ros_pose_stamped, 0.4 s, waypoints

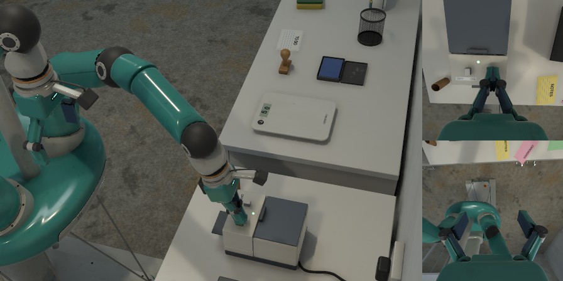R 387 -207 440, 0 0 -100, 0 -100 0, 96. L 658 -51 120, 31 0 -95, 0 -100 0, 0. Camera 911 -759 1094, -28 66 -70, 95 32 -8
right_pose: {position: {x: 0.3867, y: -0.2069, z: 0.4404}, orientation: {x: -1.000, y: 0.000, z: 0.000, w: 0.000}}
right_gripper: {position: 0.0960}
left_pose: {position: {x: 0.6581, y: -0.0506, z: 0.1198}, orientation: {x: 0.987, y: -0.001, z: 0.158, w: 0.000}}
left_gripper: {position: 0.0000}

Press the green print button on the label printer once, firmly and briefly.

right_pose: {position: {x: 0.3870, y: -0.2069, z: 0.4403}, orientation: {x: -1.000, y: 0.000, z: 0.000, w: 0.000}}
left_pose: {position: {x: 0.6584, y: -0.0506, z: 0.1406}, orientation: {x: 0.988, y: -0.001, z: 0.157, w: 0.000}}
